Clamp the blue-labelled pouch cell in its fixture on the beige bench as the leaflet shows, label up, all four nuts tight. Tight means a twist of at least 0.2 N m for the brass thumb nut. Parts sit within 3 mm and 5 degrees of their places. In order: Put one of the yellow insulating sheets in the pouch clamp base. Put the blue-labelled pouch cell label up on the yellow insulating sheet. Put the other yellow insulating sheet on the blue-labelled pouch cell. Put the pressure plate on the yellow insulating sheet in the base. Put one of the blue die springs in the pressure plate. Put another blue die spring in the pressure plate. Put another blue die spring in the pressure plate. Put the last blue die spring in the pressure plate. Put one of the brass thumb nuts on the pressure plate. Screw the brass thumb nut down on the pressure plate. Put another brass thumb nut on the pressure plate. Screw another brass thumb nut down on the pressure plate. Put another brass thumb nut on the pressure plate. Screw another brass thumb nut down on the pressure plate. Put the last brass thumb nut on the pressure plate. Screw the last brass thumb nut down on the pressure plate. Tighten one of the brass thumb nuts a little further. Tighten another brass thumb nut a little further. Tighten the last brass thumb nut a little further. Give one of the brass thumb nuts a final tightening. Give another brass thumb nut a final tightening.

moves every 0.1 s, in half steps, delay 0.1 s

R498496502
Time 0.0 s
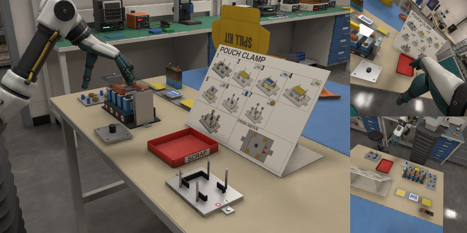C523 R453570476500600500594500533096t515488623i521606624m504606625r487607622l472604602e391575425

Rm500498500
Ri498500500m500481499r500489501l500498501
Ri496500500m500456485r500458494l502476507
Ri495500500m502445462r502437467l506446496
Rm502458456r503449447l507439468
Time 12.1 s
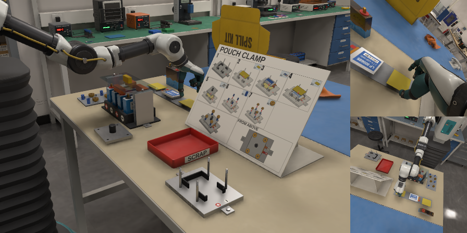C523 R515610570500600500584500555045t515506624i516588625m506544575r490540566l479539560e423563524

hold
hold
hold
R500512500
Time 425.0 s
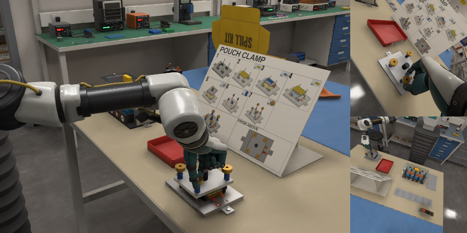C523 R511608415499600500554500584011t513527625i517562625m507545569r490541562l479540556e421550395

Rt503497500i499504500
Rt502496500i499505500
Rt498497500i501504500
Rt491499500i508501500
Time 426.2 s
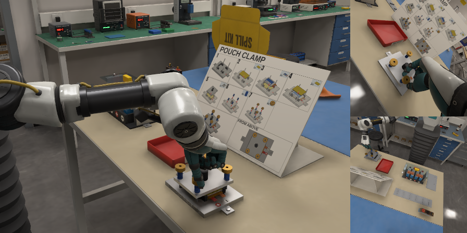C523 R511608415499600500554500584002t501534624i529557625m507545569r490541562l479540556e421550395

Rt510504499i494494497
Rt511505499i494494497
Rt511506498i493494497
Rt511507498i493493497
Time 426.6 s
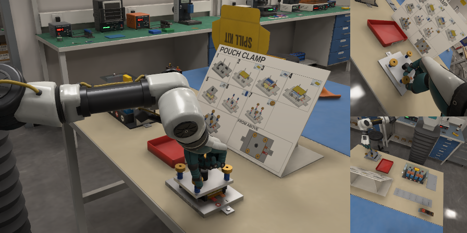C523 R511608415499600500554500584007t506530625i525560626m507545569r490541562l479540556e421550395

Rt511508498i494492497
Rt510509497i496491497
hold
Rt503498500i498503500
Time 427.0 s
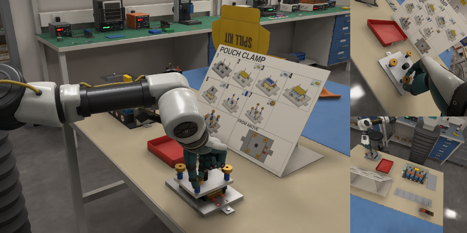C523 R511608415499600500554500584012t514527625i516562625m507545569r490541562l479540556e421550395

Rt502496500i499506500
Rt500496500i500505500
R496496500t494498500i506503500
Rt487502500i512498500
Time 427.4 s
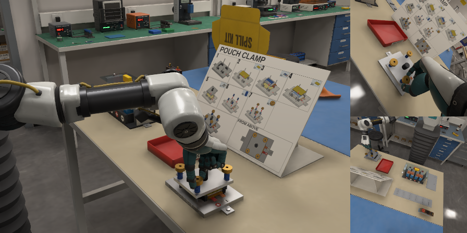C523 R511608415499600500554500584018t516523625i515567625m507545569r490541562l479540556e421550395

Rt484506500i515494500
Rt488508500i511492500
Rt497509500i504491499
Rt505510499i497490498
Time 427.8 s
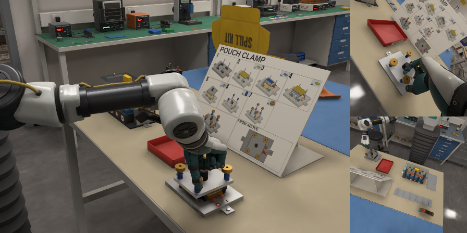C523 R511608415499600500554500584009t499528625i531561626m507545569r490541562l479540556e421550395

Rt508511499i493489497
Rt508506500i494493498
Rt508505500
Rt509505499i495494497
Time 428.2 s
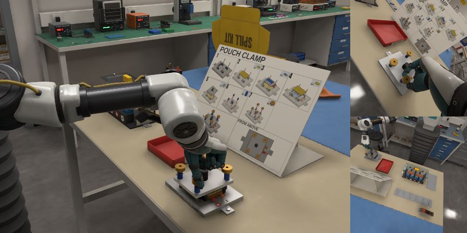C523 R511608415499600500554500584003t502533625i529557625m507545569r490541562l479540556e421550395

Rt510505498i494494497
Rt511505498i493494497
Rt511506498i493493497
Rt510508498i493492497
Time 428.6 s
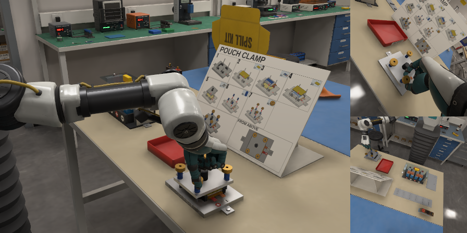C523 R511608415499600500554500584009t508529625i523561626m507545569r490541562l479540556e421550395

Rt510509498i495492497
Rt508510497i497491497
Rt504499500i498501500
Rt502496500i498504500
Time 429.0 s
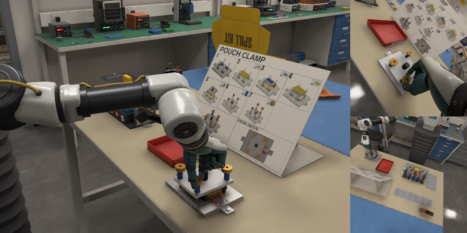C523 R511608415499600500554500584012t515527625i516562625m507545569r490541562l479540556e421550395

Rt501495500i499505500
Rt496497500i503504500
Rt489500500i510500500
Rt484505500i515495500
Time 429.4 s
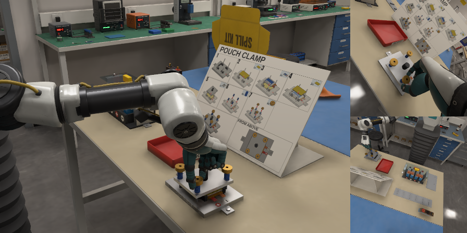C523 R511608415499600500554500584019t514522625i517567626m507545569r490541562l479540556e421550395

Rt486508500i514492500
Rt493509499i507492499
Rt502510499i499491498
Rt507511499i493490497
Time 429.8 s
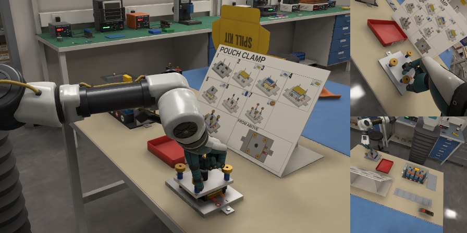C523 R511608415499600500554500584006t499530625i532559625m507545569r490541562l479540556e421550395

Rt509507500
Rt508505500
Rt509505500i495494498
Rt509505499i494494498
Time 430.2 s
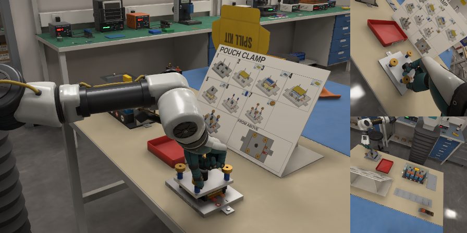C523 R511608415499600500554500584003t503533625i529557625m507545569r490541562l479540556e421550395

Rt510505498i493494497
Rt511506498i493493497
Rt511507498i494493497
Rt510508497i494492497
